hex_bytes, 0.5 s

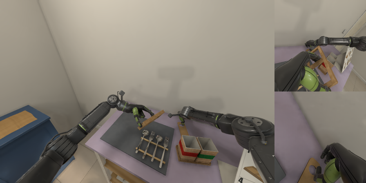R 364 610 541, 27 96 -3, 12 0 99, 14, tips 17 27 106, 18 67 108, 6 44 74, -10 40 66, -22 39 60. L 54 406 368, 57 43 -70, -75 -7 -65, 88, tips 15 4 124, 24 -100 126, 7 -99 126, -10 -43 56, -22 -42 51. Camera 632, 0 51 86, 100 0 0

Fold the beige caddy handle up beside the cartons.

800800800800800800DB78008008008008008008008008008008008008008008007978248437B33879193C3800800800800800800800800800800800800800800800
